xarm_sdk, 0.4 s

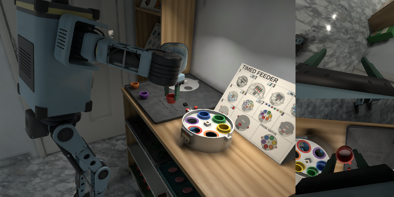R 361 -379 951, -1 -1 -100, -1 100 -1, 53. L -17 321 458, -62 17 -76, -26 87 41, 110. Base. Camera -340 -1046 1454, 56 68 -47, 77 -64 -1
right.set_servo_cartesian([360.7, -378.7, 951.2, -179.5, -0.7, -179.2])
right.set_gripper_position(406)
left.set_servo_cartesian([-16.8, 320.7, 458.1, 151.8, -30.0, -148.2])
left.set_gripper_position(850)
base.move(0.0, 0.0, 0.0)

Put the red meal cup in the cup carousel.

right.set_servo_cartesian([344.4, -478.3, 949.3, -179.1, -0.9, -185.3])
right.set_gripper_position(360)
left.set_servo_cartesian([-16.8, 320.9, 457.9, 151.8, -30.0, -148.2])
base.move(0.0, -0.1, 0.0)
